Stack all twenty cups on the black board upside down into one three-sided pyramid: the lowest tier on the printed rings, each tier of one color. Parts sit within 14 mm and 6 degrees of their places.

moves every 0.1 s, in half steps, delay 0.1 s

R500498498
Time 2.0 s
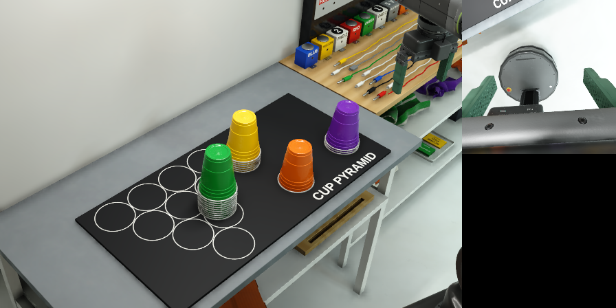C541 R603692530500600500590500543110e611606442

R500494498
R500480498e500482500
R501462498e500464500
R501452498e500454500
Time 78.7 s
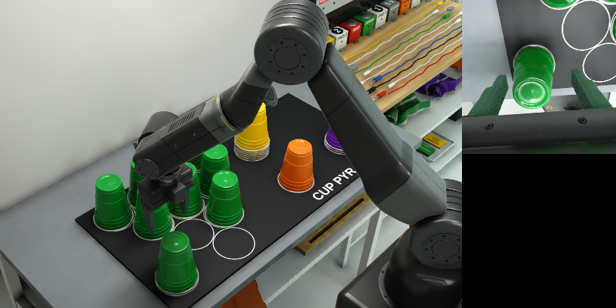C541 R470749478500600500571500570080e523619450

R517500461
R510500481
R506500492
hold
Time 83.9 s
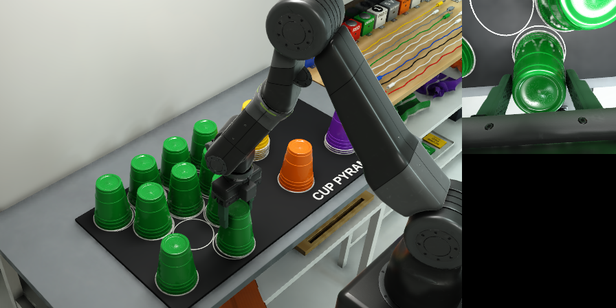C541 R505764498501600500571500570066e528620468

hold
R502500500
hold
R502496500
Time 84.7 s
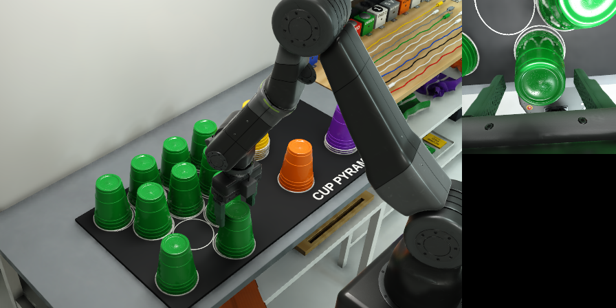C541 R505756498500600500571500570086e533615465

R464428472
R448442457
R436472448500500500497
R429498443
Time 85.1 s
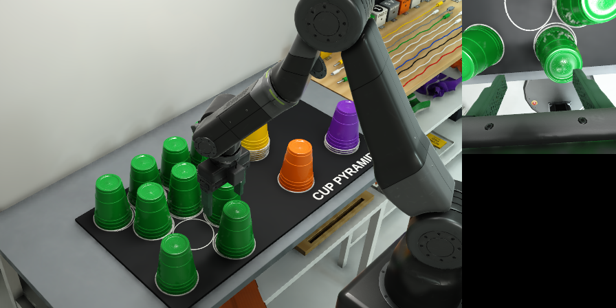C541 R492745488500600500571500570081e537610456

R426516442
R429520443498500500500
R436522448
R446520455
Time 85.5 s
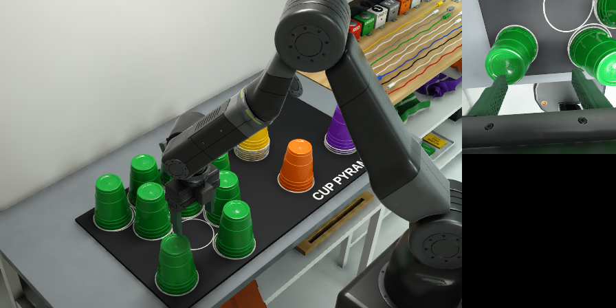C541 R479749477501600500572500570081e527616450

R461514468500500502497
R474508479
R489502488500500500497
hold
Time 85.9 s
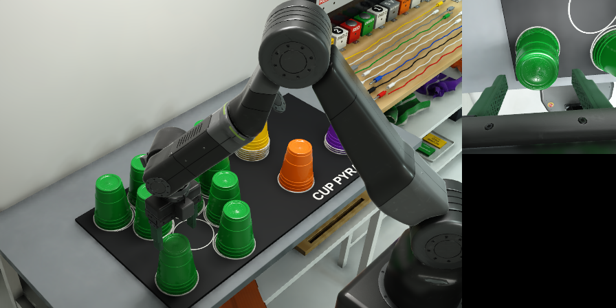C541 R472751472501600500572499570081e523619447

hold
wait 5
R504498501
hold
hold
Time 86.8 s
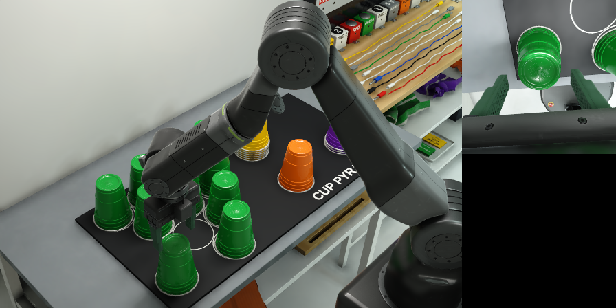C541 R472751472501600500572499570078e523619447

hold
R502528500500500500497
R502558500
R502564501
R502548501500500502497
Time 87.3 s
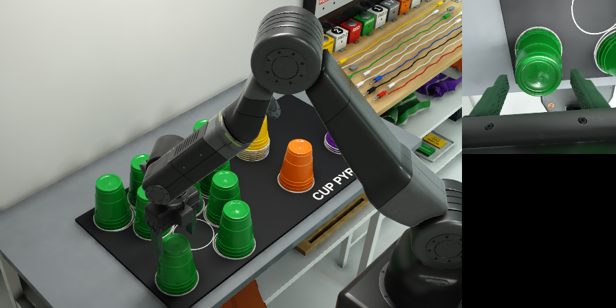C541 R472759472501600500572499570075e517624448

R502524500
R504506499
hold
R502498501500500500497
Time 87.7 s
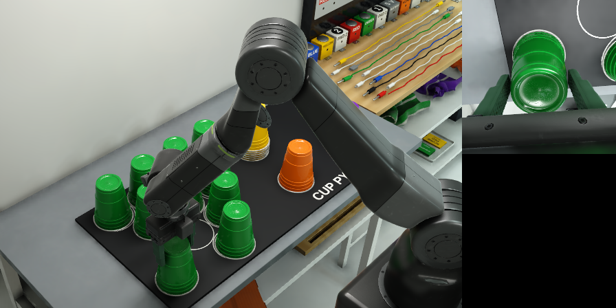C541 R472764472500600500572500570072e515626448

hold
R502498500500500500497
hold
R502498501500500500497
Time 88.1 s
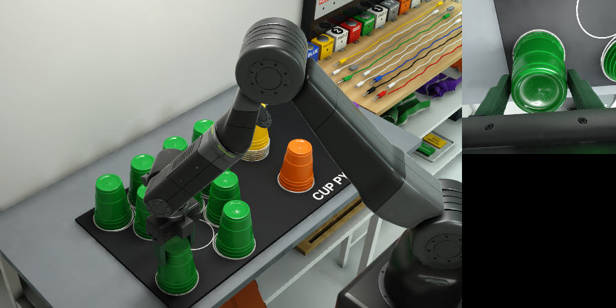C541 R472764472501600500572499570069e515627448

R506490515500500500497
R511478530500500500497
R516466548499500502497
R519460561500500500497
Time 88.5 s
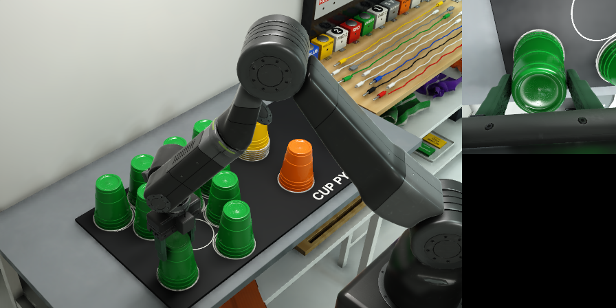C541 R473761477500600500571500570067e518624452

R520454573500500500497
R521452577500500500497
R524464581
R523480579500500500497
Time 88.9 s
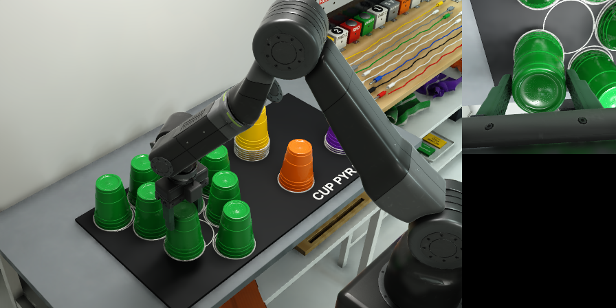C541 R477752493500600500571500570066e525620461

R520514565
R513542544
R508548523502500500497
R504538507
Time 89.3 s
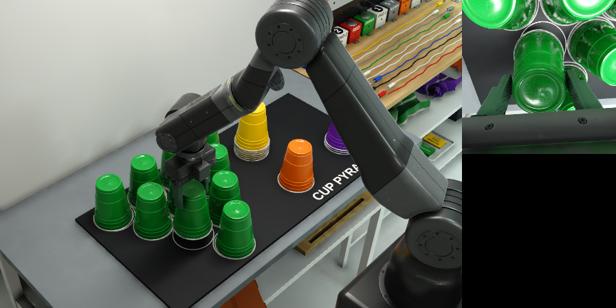C541 R480758505500600499572500570066e522625468

R504522501
hold
hold
hold
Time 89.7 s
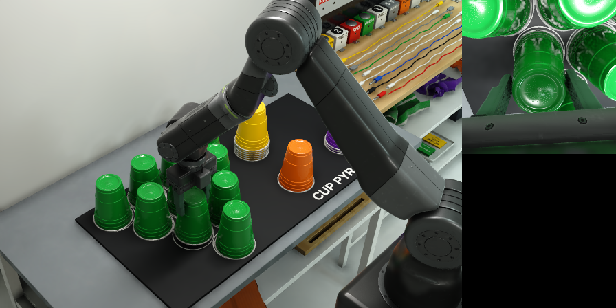C541 R481761506500600500572500570066e521627469

hold
hold
R501498498
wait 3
R502510500
R502520500
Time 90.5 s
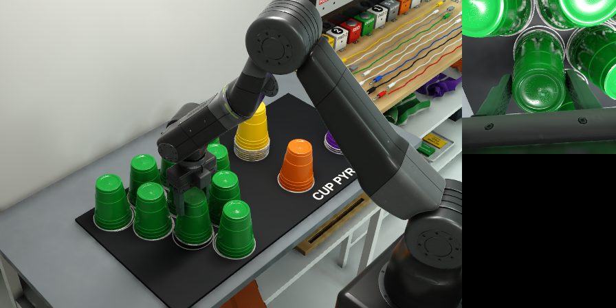C541 R481761505500600500572500570066e521627469

R500518500
R500508500500500500520
hold
hold
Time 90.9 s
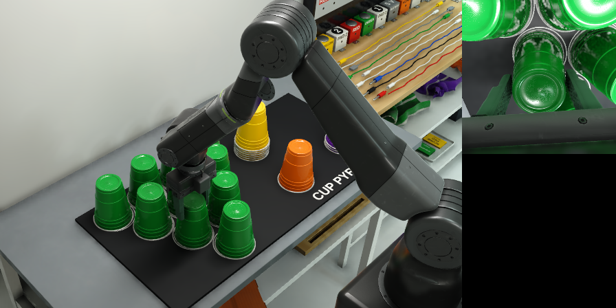C541 R480764505501600500572500570066e519629470

hold
hold
hold
R502496500
R504476501
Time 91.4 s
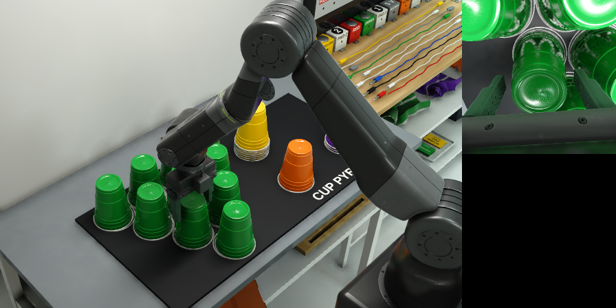C541 R480764505501600500572500570086e519629469

R505452505
R511428518
R518416533500500500497
R530418557
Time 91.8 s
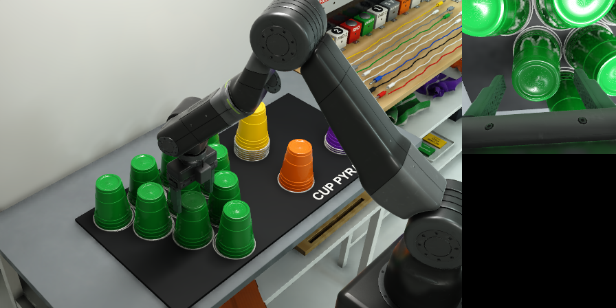C541 R482750509500600500572500570086e527621469

R539432575
R544452590
R548468595500500500497
R551484599
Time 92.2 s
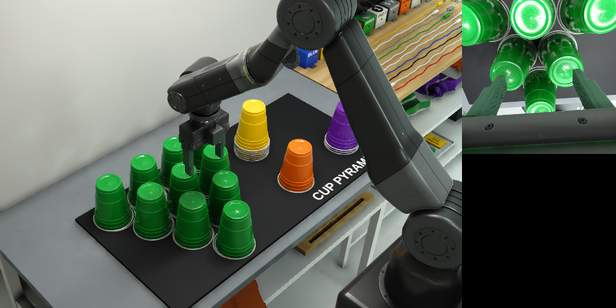C541 R490740525500600500572500570080e536618476

R551494601
R549502601
R549504601
R551506601
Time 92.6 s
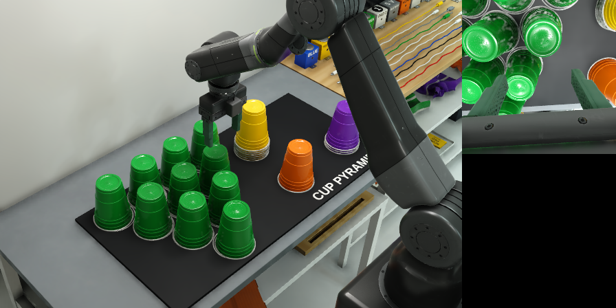C541 R500739547500600499571500570080e540623489

R551506601
R551508599
R548508597
R544506588
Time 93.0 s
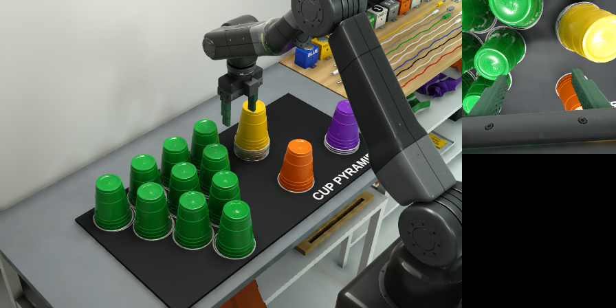C541 R511741569500600499571500570080e544631502

R539506575
R528504555
R519500537
R509498519
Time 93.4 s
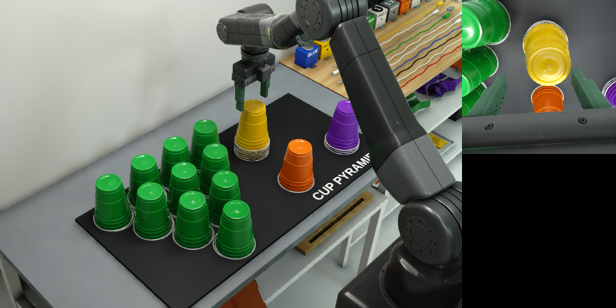C541 R518742584500600499571500570080e546637510

R503498505
hold
hold
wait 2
R499498496
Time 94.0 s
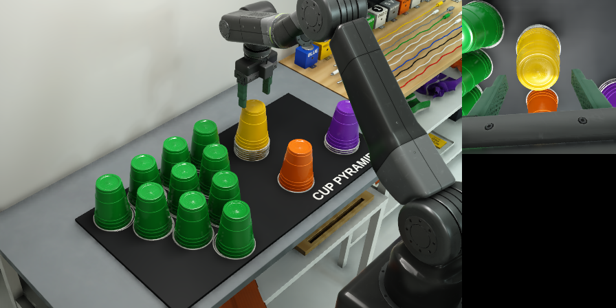C541 R518742586500600500572500570080e547638510

R499498494
hold
hold
hold
R501528498500500500497
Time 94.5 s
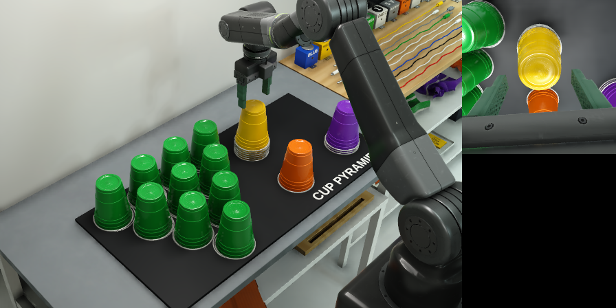C541 R518742585500600500572500570080e546637510

R501558498
R502564500
R500546500502500501497
R501524498
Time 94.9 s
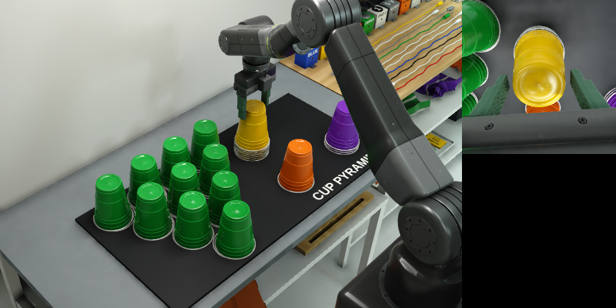C541 R518755585500600500572500570074e545643513

R501506498500500500500
hold
R500500498500500500497
hold
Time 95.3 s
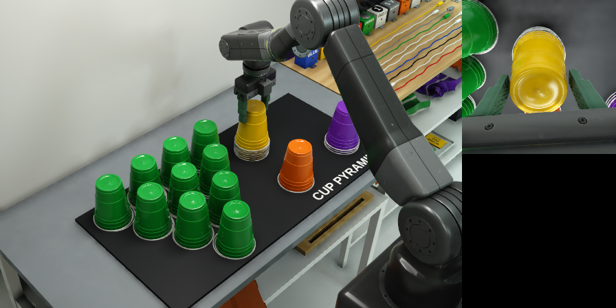C541 R518755585500600500572500570071e544644514

R500498498500500500497
hold
R501494498500500500497
R501478498
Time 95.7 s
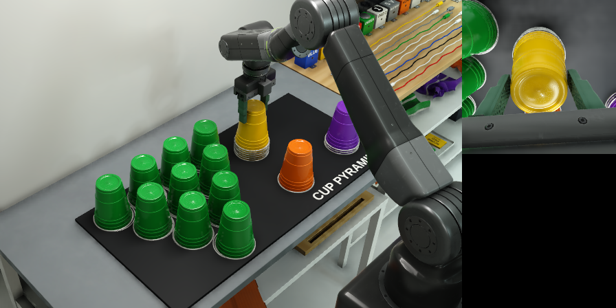C541 R518755585500600499572500570070e544644514

R500456498500500500497
R500432498500500500497
R500414498500500500497
R501400498500500500497
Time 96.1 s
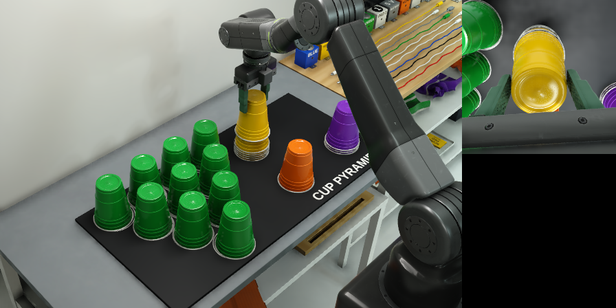C541 R518742586500600500572500570068e547637510

R499396494500500500497
R484402483500500500497
R464414470500500500497
R443440450500500500497
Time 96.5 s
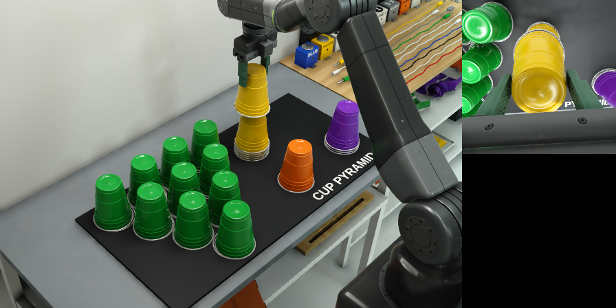C541 R515721582500600500572500570067e548629503

R427464437
R422484430500500500497
R419494429
R419500429500500500497
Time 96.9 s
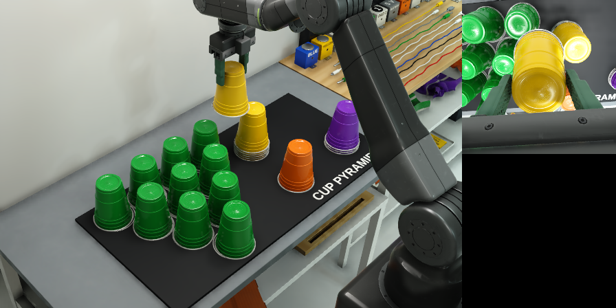C541 R498717569500600500572500570066e542625494

R419504429
R420506431
R420506431500500500497
R420504431
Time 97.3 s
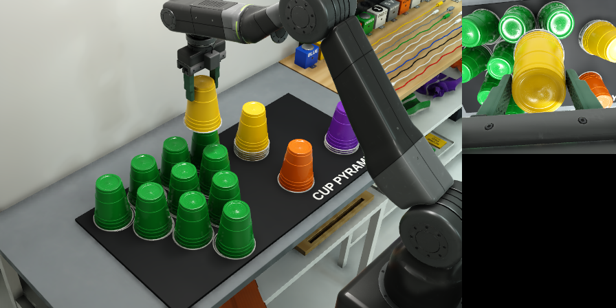C541 R481718554501600500572499570066e534625486

R420506431
R422508430
R422510430
R422514430
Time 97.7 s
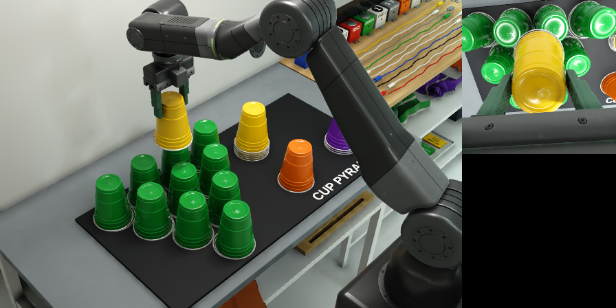C541 R463720539501600500572499570066e526628479

R422520432
R430528439
R440534449
R461536466
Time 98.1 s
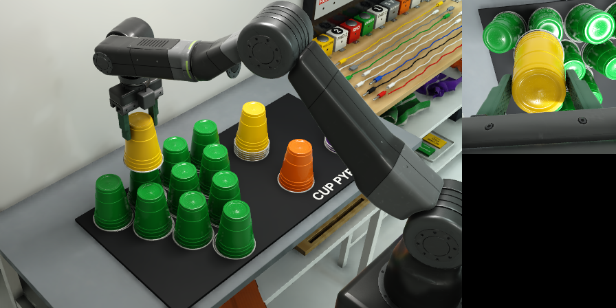C541 R447726526501600500572499570066e516634473

R481532482
R496518493
R501504498
hold
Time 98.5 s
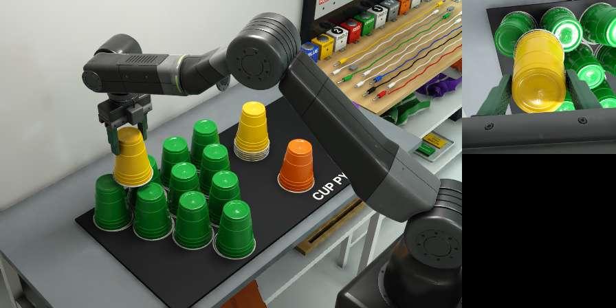C541 R444731523501600500572499570066e514637472

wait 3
R504498501
R505498503
hold
hold
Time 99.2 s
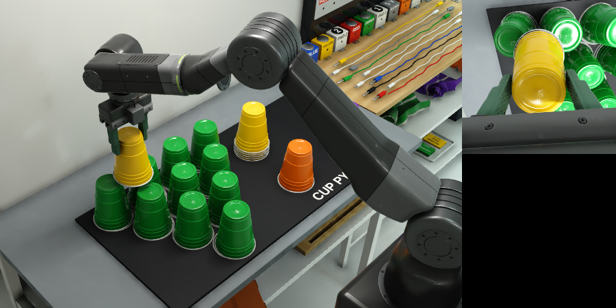C541 R445731523501600500572500570066e514637473

hold
R504508499
R504518499
R502518500
R502510500500500502520
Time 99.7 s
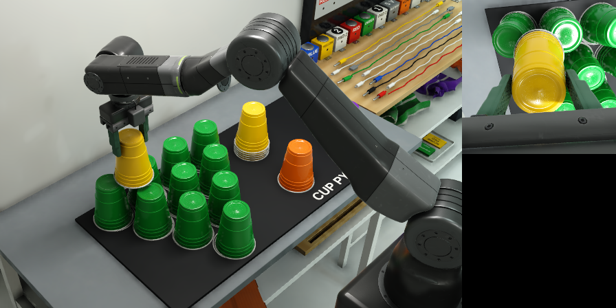C541 R445734523501600500572500570066e513638473

R502502500
hold
hold
hold
